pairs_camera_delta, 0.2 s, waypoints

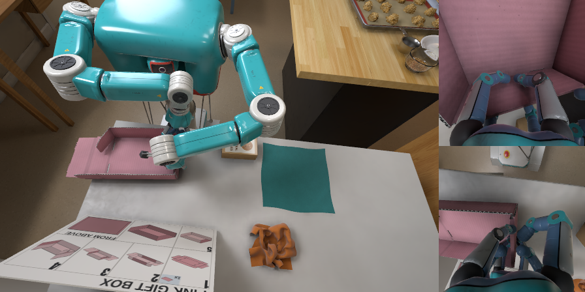R -148 -50 754, -20 50 84, 70 68 -24, 5, tips 0 2 122, 19 0 91, 0 20 91, -19 0 91. L -151 48 762, -4 17 98, -69 -72 10, 12, tips 0 13 121, 13 0 121, 0 -12 121, -12 0 120. Base. Camera 1488, 5 -46 -88

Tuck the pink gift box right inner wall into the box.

R: position x=-1 y=+1 z=+3 rotation rx=+0.3 ry=-0.2 rz=+0.1 grip=+9 thumb thumb_x=+0 thumb_y=-10 thumb_z=+5 index index_x=+1 index_y=+0 index_z=+0 middle middle_x=+0 middle_y=+0 middle_z=+0 ring ring_x=+0 ring_y=+0 ring_z=+0 | L: rotation rx=+1.9 ry=+0.2 rz=+0.0 grip=-12 thumb thumb_x=+1 thumb_y=-3 thumb_z=-1 index index_x=-11 index_y=-3 index_z=-6 middle middle_x=+5 middle_y=+9 middle_z=-4 ring ring_x=+6 ring_y=-4 ring_z=-3 | base forward=+0 left=+0 turn_left=+0.0
